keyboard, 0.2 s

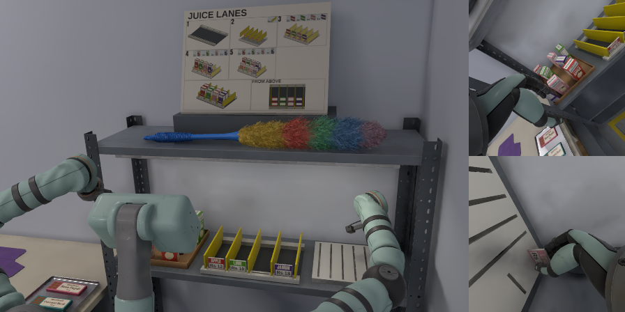R 435 622 1059, 36 93 -10, 25 0 97, 16, tips 13 25 104, 18 54 105, 3 54 106. L -349 460 948, 0 100 0, -24 0 -97, 48, tips 12 -9 104, 17 -70 105, 4 -70 105. Base. Camera 648, -1 29 96, 100 4 0

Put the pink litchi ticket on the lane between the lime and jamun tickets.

R> d1 x9 thumb 0 6 0 index 0 -5 0 middle 0 -6 0
